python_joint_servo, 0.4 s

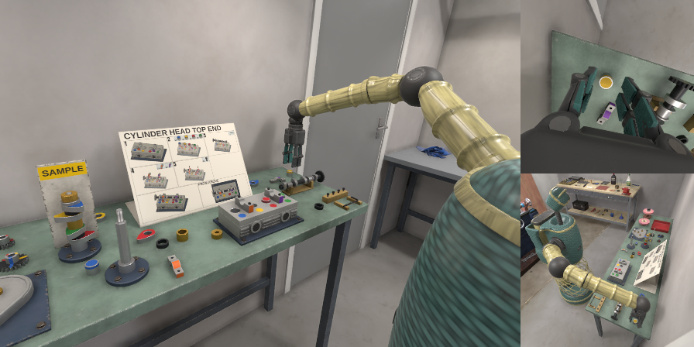R joints 125 33 27 65 137 71 98, 915 -467 71, 1 0 -100, -100 4 -1, 44. Torso joints 536. Base. Camera 90 432 456, 71 -61 -35, -64 -77 5
arm.servo_j([2.189, 0.582, 0.466, 1.132, 2.384, 1.234, 1.719])
arm.gripper.move(0.044)
torso.move(0.536)
base.move(0.000, 0.000, 0.000)

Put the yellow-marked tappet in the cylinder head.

arm.servo_j([2.158, 0.591, 0.465, 1.134, 2.375, 1.201, 1.716])
